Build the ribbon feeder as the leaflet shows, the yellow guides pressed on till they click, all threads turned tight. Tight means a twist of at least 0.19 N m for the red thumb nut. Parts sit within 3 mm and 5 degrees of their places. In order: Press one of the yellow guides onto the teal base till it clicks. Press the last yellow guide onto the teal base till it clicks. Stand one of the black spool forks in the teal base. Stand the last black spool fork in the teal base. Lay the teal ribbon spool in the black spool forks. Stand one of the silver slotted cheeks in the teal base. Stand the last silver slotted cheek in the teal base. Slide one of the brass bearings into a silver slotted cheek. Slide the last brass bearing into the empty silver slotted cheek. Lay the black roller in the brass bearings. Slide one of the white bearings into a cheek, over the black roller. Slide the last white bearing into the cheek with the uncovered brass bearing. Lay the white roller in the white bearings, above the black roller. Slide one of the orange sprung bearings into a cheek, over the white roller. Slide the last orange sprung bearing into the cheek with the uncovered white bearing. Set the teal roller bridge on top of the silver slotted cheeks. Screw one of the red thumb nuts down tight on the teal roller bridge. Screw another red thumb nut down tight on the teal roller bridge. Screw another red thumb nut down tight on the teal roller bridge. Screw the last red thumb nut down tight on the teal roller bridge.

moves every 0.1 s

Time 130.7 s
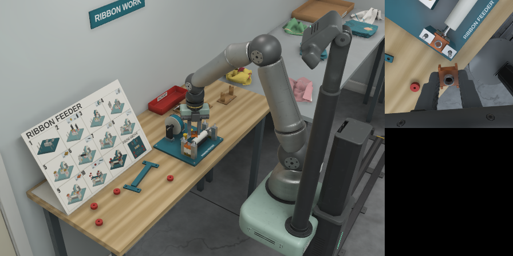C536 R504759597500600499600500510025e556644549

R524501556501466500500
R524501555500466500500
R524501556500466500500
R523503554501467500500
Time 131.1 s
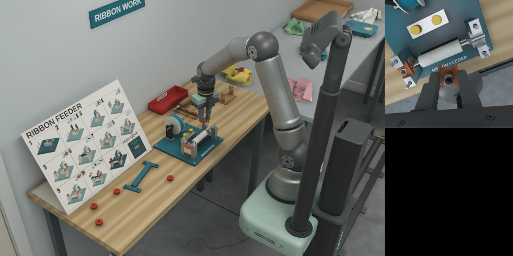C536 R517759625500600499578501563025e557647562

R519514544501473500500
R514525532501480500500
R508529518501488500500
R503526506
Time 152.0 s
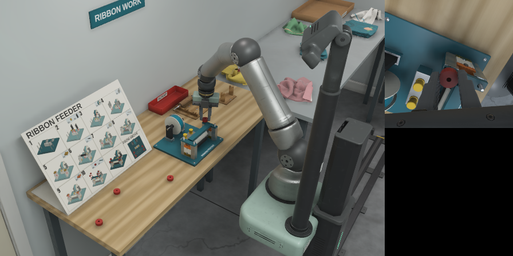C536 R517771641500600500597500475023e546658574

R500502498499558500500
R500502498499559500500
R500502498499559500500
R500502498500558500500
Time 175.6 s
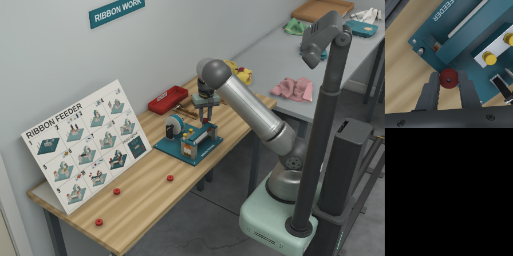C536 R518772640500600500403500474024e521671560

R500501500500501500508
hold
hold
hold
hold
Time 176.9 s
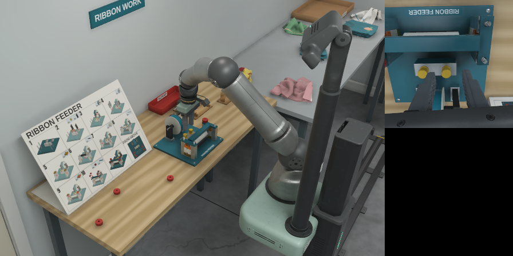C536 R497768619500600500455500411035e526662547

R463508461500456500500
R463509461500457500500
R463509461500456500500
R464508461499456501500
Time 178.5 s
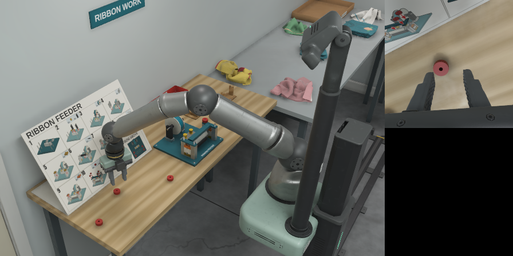C536 R431785552501600500582499558038e508682536

R494518494500492501500
hold
hold
R500509501
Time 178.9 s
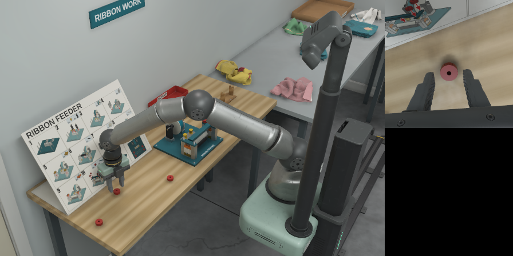C536 R429790550500600500577500564038e506685536

R500516500
R500512500
R500503500
hold
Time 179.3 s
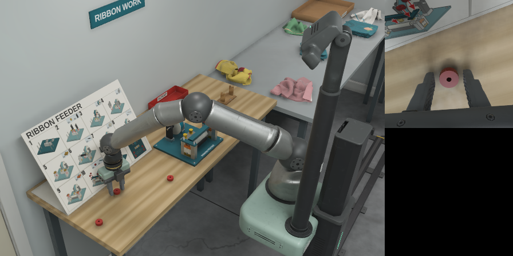C536 R429794551500600500577500563038e505687536

R500500500500500500493
hold
R500500500
hold
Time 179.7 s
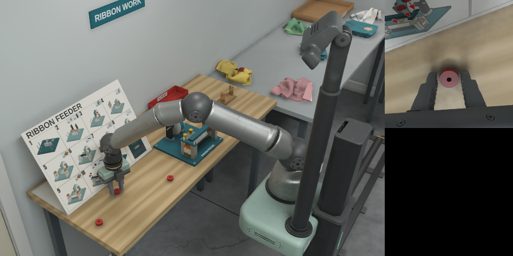C536 R429794551500600500577500563031e505687536

R500500500500500500488
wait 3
R500500500500500500494
hold
hold
R501486501500498500500
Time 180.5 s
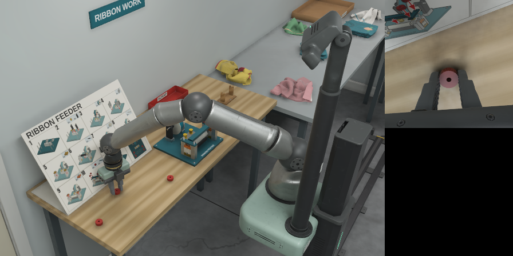C536 R429794551500600500577500564024e505687536

R504471504500494500500
R513464512500481500500
R522467520500467499500
R526476524500460499500
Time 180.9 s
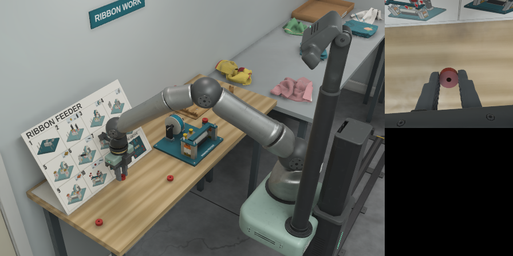C536 R437779557500600500549500587024e512676540

R527486525500458500500
R527491526500457500500
R527491525500458499500
R527491525500458499500
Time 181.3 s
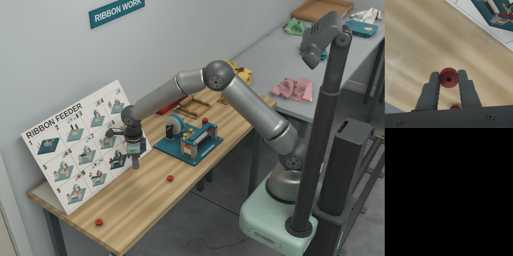C536 R449775568500600500486500599024e522667551

R527492525500457500500
R527492526500457500500
R527492526500458500500
R527492525500458500500
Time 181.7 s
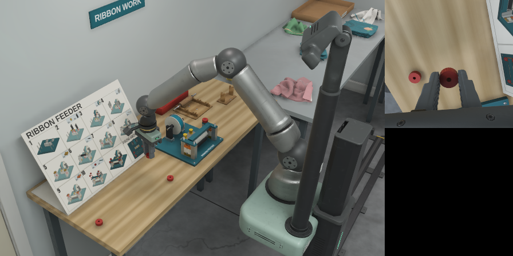C536 R461771579499600500428500569024e532661561

R528491525500457499500
R527491525500457499500
R527492525500458500500
R527492526500458500500
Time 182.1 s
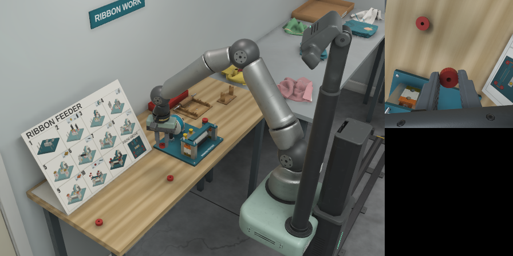C536 R474767590500600500401500511024e544657569

R527492526500457500500
R527492525500457500500
R527492525500458500500
R527492526500457500500
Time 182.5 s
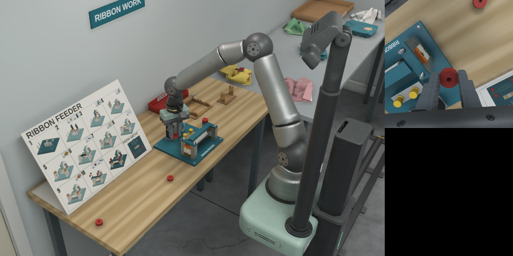C536 R486763601500600500415500447024e556654576

R526494524500459500500
R520505517500470500500
R512516510500482499500
R504513505500491499500
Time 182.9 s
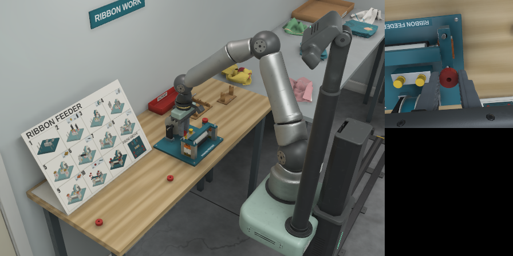C536 R494767608501600500442500418024e563655582

R501504502
hold
hold
R500502500
R500505500
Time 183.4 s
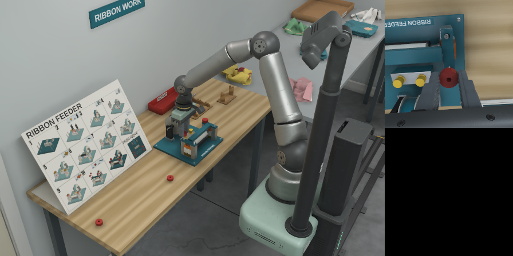C536 R494767608500600500443500418024e563655582

R500507500
R500507500
R500507499
R500507499
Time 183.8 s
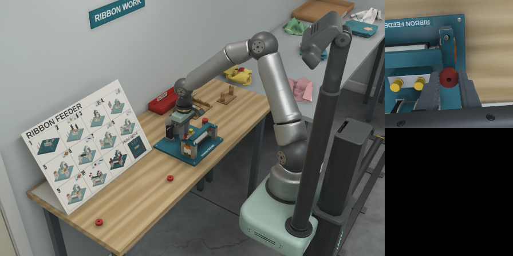C536 R494770608500600500443500418024e561656584

R500504500
hold
hold
R500502500500524500500
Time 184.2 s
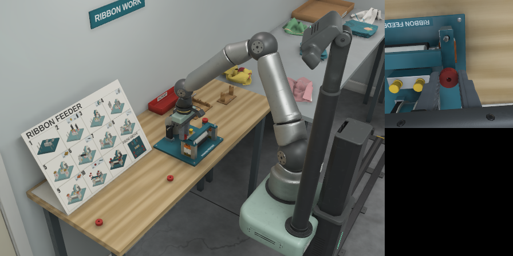C536 R494771608500600500439500421024e561657584

R500502500500549500500
R500502500500558500500
R500502500500558500500
R500501500500558500500
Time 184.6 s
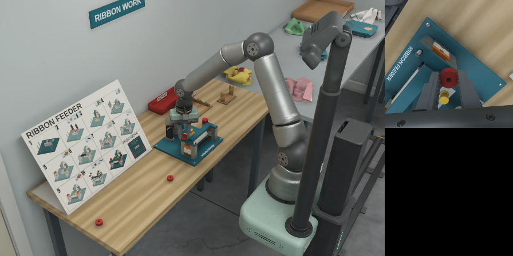C536 R494771608500600500400500495023e557655578

R500501500500559500500
R500501500500559499500
R500501500500558499500
R500501500500558500500
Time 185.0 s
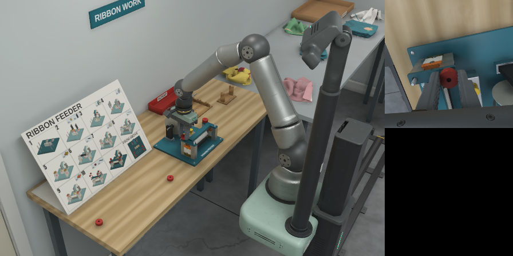C536 R494771608500600500434500575023e552653572

R501501500500558500500
R501501500500558499500
R501501500500558499500e487500484
R501501499500558500500
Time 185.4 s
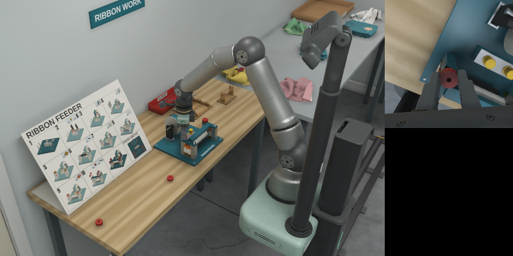C536 R494771608500600500518500598023e547653566

R501501499500558500500
R501501499500558499500
R501501499500557499500
R501501499500557500500
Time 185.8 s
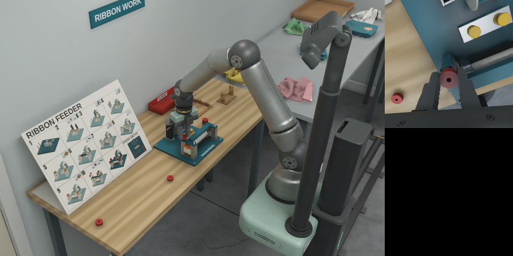C536 R494771608500600500587500549023e543653560

R501501499500558500500
R500501499500558499500
R500501499500558500500
R500501499500557500500
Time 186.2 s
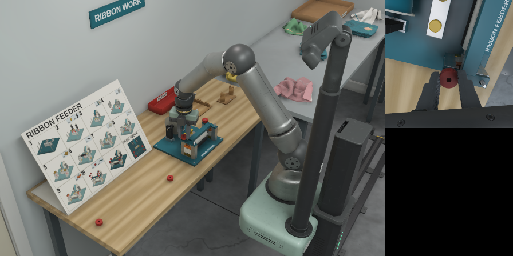C536 R494771608500600500593500462023e538654555

R500501499500557500500
R500501499500558500500
R500501499500558500500
R500501499500558500500
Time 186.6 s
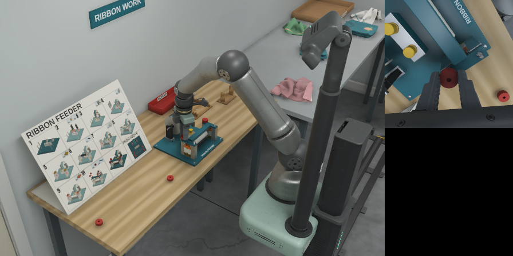C536 R494771608500600500529500404023e533657548

R500501499500557500500
R499501499500557500500
R499501499500558500500e482512482
R500501499500558500500
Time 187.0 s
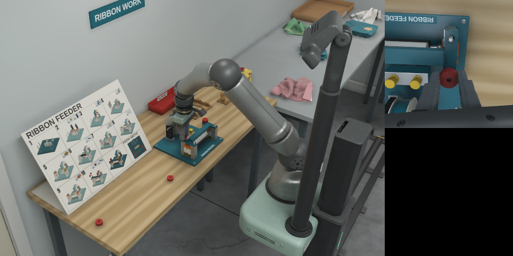C536 R494771608500600500443500418023e526661541

R500501500500553500500
R500501500500532500500
R500501500500511500510
R500501500500502500509
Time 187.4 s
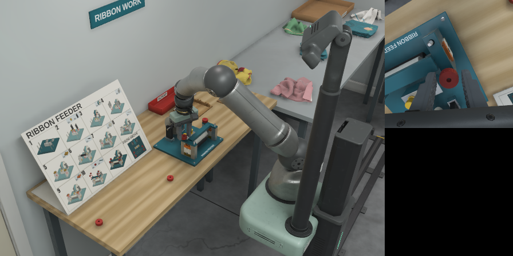C536 R494772608500600500415500447033e522664537

hold
hold
R500500500500495500500
R500500500500475500500
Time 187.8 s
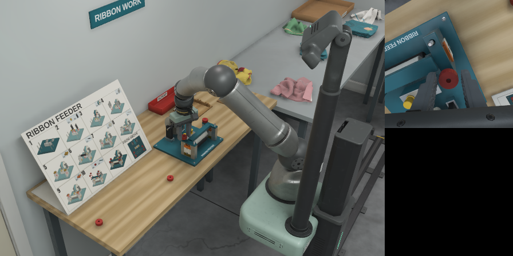C536 R494772608500600500420500440032e522664537

R500500500500454500500
R500500500500444500500
R500500500500442500500
R500500500500442500500
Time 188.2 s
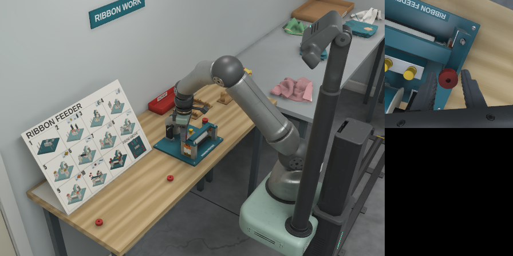C536 R494772608500600500493500400032e528659544

R500500500500443500500
R500500500500443500500
R500500500499443500500
R500500500499442500500
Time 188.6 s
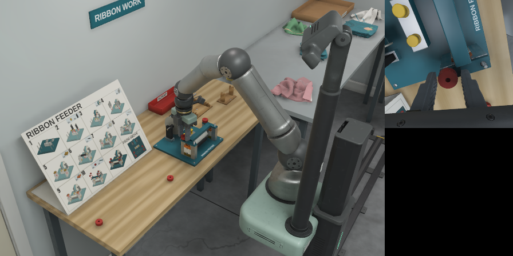C536 R494772608500600500573500431032e534656551

R500499500500442500500
R500499500500443500500
R500500500500443500500
R500500501500442500500
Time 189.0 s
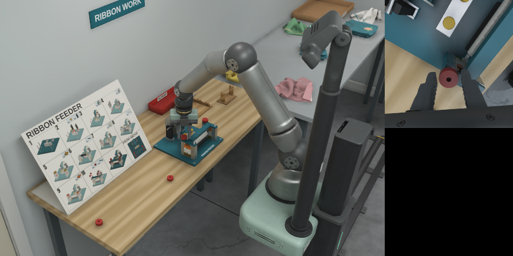C536 R494772608500600500599500514032e540654557

R500500500499442500500
R500500500499443500500
R500500500500443500500
R500500500500443500500
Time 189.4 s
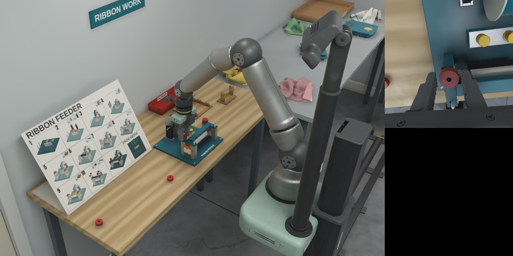C536 R494772608500600500552500586032e545653563

R500500500500443500500
R500500500500442500500
R500500500500442500500
R500501500500443500500
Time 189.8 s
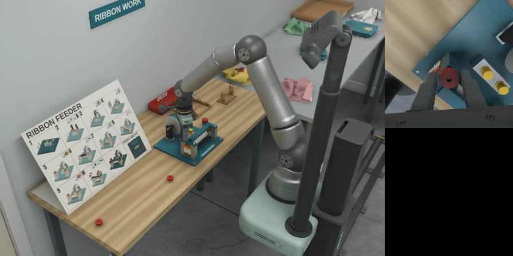C536 R494772608500600500466500594032e549653568

R500500500500443500500
R500500500500442500500
R500500500500442500500e507502511
R500500500499443500500
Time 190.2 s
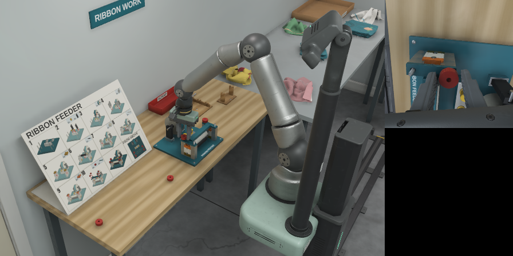C536 R494772608500600500405500532032e553654574

R500500499500443500500
R501501500500443500500
R500500500500443500500
R500500501500442500500
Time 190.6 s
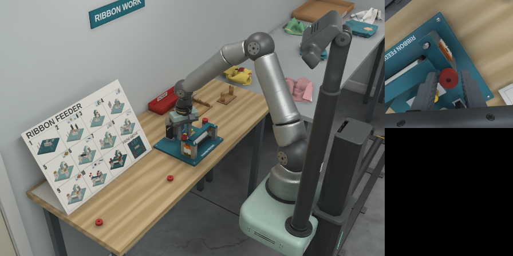C536 R494772608500600500415500447032e558655580

R500500500500447500497
R500500500500468500500
R500500500500489500489
hold
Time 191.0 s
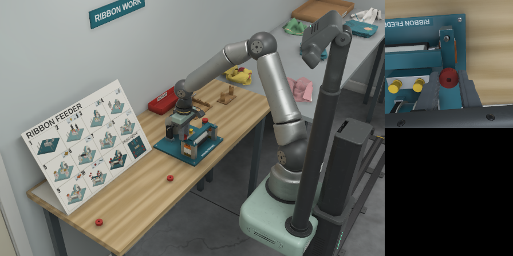C536 R494772608500600500443501418025e561657584

hold
hold
R500500500499525500492
R500501500500550500500
R500501500500557500500
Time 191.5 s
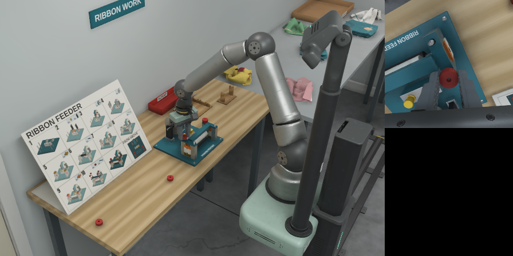C536 R494772608500600500411500454025e559656581

R500501500500557500500
R500501500500557500500
R500501500500558500500
R500501500500558500500
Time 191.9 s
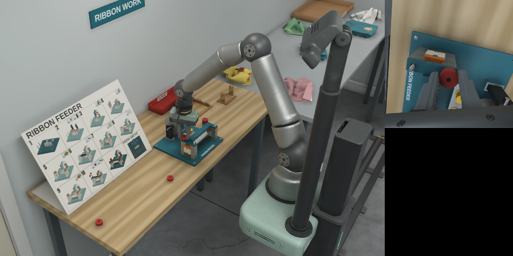C536 R494772608500600500408500540025e554654575

R500501500500557500500
R500501500500557499500
R500500500500558499500
R500501500500558500500
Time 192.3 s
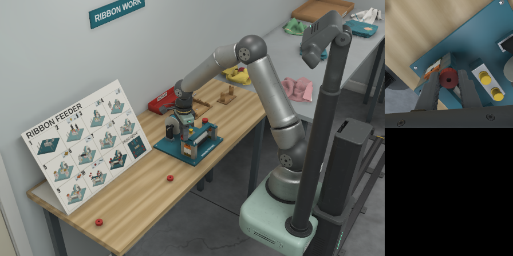C536 R494772608500600500474500597025e550653569

R500501499500557500500
R500501499500557499500
R500501499500558499500
R500501499500557500500
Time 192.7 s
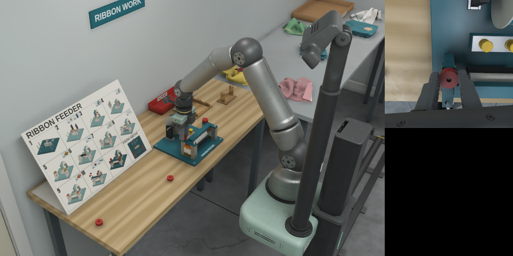C536 R494772608500600500558500581025e545653564

R500500499500557500500
R500501499500558499500
R500501499500558499500e487503484
R500501499500557500500
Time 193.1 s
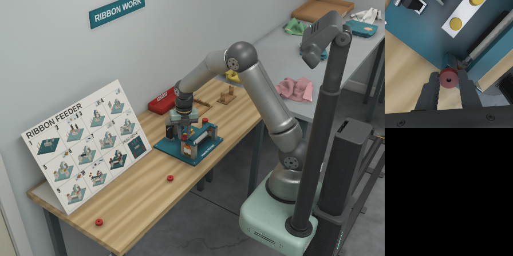C536 R494772608500600500600500505025e540654558

R500501499500557500500
R500501499500557499500
R500501499500558499500
R500501499500558500500
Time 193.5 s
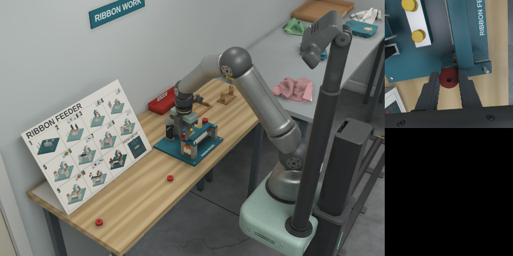C536 R494772608500600500567500426025e535656552

R500501499500557500500
R500501499500557500500
R500501499500558499500
R500501499500558499500
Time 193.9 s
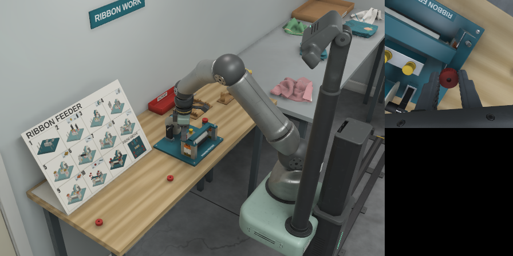C536 R494772608500600500495500400025e529659545

R500501499500557500500
R500501499500557500500
R500501499500553500500e484514482
R500500499500533499500
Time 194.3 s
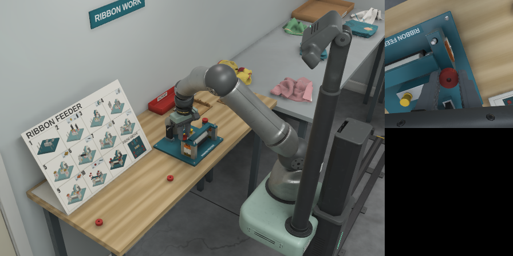C536 R494772608500600500418500443025e523664538

R500500500500511499510
R500500500500501500507
hold
hold
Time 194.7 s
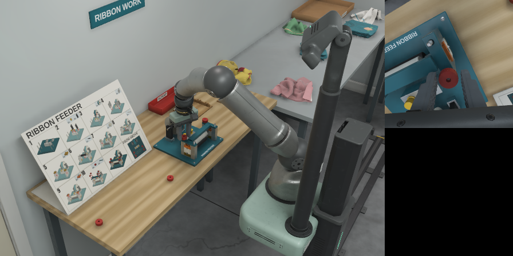C536 R494772608500600500416500446032e522664537

R500501500500496500500
R500501500500475500500
R500500500500453500500
R501499500500445500500
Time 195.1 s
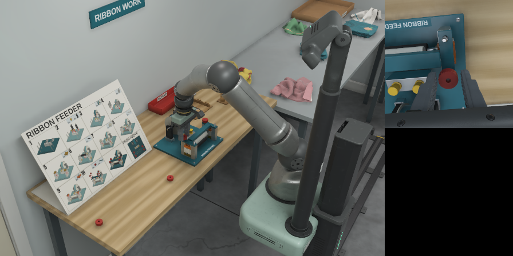C536 R494772608500600500451500413032e524662540

R500500500500443500500
R500500500500442500500
R500500501500442500500
R500499500500443500500
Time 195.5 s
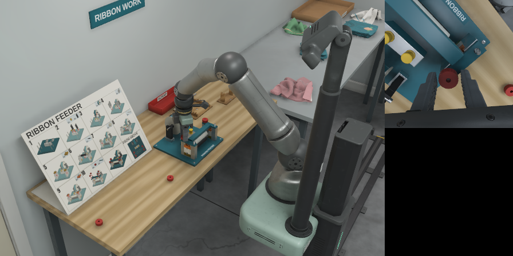C536 R494772608500600500537500407032e531658547

R500500500499443500500
R500500500499443500500
R500500500500443500500
R500500500500442500500
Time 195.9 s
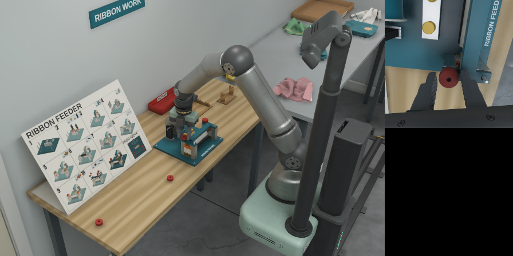C536 R494772608500600500595500470032e537655554

R500500500500442500500
R500500500500443500500
R500500499499443500500
R500500500499442500500
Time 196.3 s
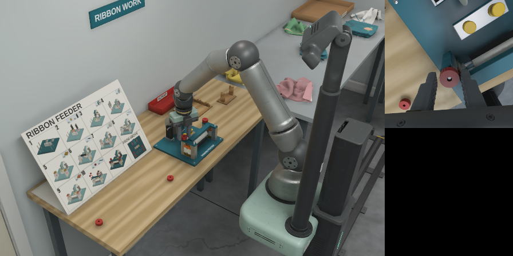C536 R494772608500600500583500555032e542654560

R500500501500442500500
R501500500500443500500
R500500500500443500500
R500500500500443500500
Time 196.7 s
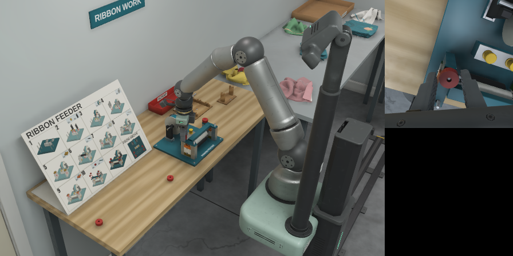C536 R494772608500600500509500600032e547653565

R500500500500443500500
R500500500500443500500
R500500500499442500500
R500500500499442500500
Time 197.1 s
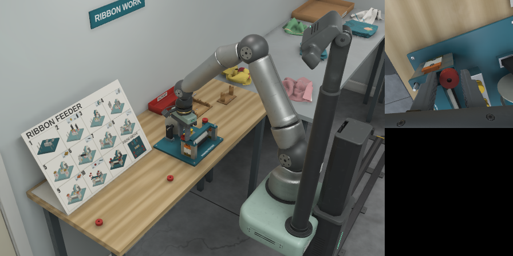C536 R494772608500600500428501570032e551653571

R500500500500443500500
R500500500500443500500
R500500500500443500500
R500500500500443500500e508503511
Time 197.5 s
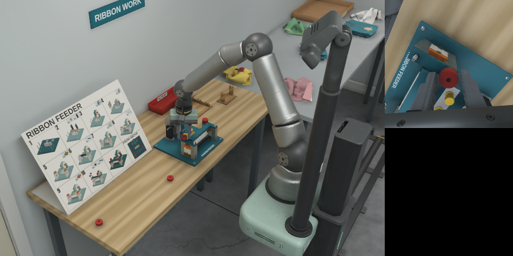C536 R494772608501600500401501489032e556655577

R500500499500442500500
R500501500499442500500
R501501501499447500497
R500500500500468501500
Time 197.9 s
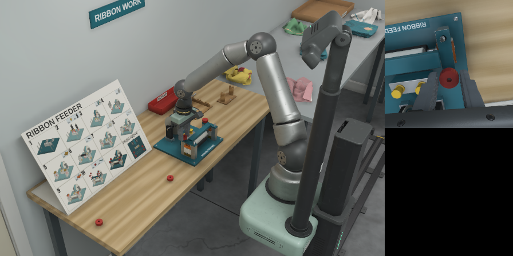C536 R494772608500600500440500420029e560657584

R500500499500489500489
hold
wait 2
R499500500500501500494
hold
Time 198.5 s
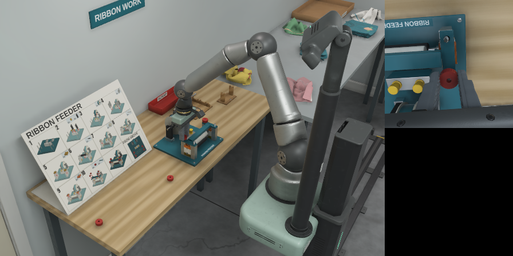C536 R494772608501600500443500418023e561657584

hold
R500500500500524500500
R500500500500549500500
R500500500500557500500
